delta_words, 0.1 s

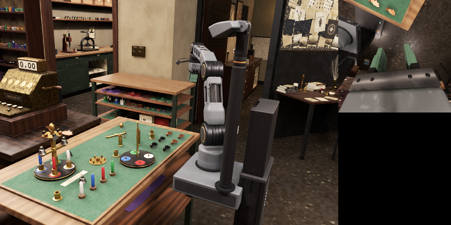R 159 337 1740, -6 100 -1, -13 1 99, 44. Base. Camera 731, 1 30 95, 100 -4 0

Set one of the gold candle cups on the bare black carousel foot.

R left 36 down 42 away 10 ccw 14 tipleft 2 close 3
